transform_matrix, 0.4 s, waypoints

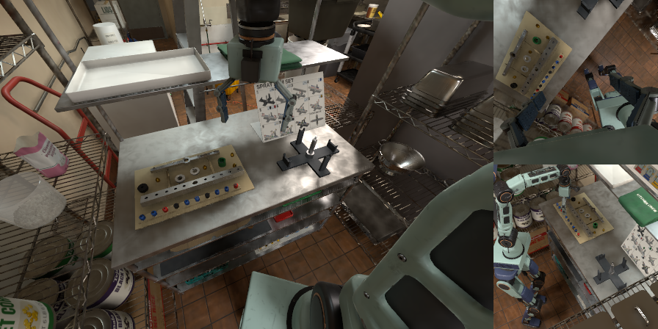R 372 228 400, 0 0 -100, 0 -100 0, 138. Base. Camera -4 154 678, 65 16 -75, 24 -97 0
matrix: 1.000 -0.001 0.000 0.372 -0.001 -1.000 0.001 0.228 0.000 -0.001 -1.000 0.400; gripper: 0.138
base: 0.000 0.000 0.000

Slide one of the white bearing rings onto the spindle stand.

base: 0.002 -0.001 0.022
